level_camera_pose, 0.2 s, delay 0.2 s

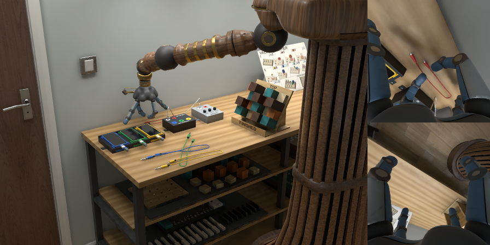R 884 654 2239, 0 100 0, -93 0 -38, 195, tips 0 -110 179, 109 0 179, 0 109 179, -109 0 179. L -207 905 2192, 0 100 0, -71 0 70, 24, tips 0 22 163, 144 0 160, 0 -22 163, -144 0 160. Base. Camera 938, 0 39 92, 100 1 0
R721664810500600500407500462195t500500500i500500500m500500500r500500500 L448726798500600500429500570024t500500500i500500500m500500500r500500500 B500500500

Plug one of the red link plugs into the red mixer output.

L446732796500600500432500574024i503500497m500499500r498500498
